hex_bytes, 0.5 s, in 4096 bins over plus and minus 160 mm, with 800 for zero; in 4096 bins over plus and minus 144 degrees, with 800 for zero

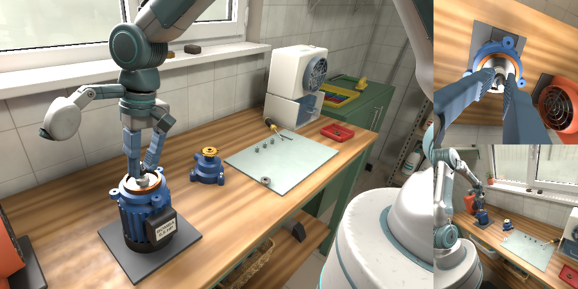R -160 329 449, -12 99 -10, -72 -15 -68, 20. Base. Camera 539, 2 50 86, 100 -3 0

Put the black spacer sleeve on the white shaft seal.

8027ED87B800800800FFF800800800
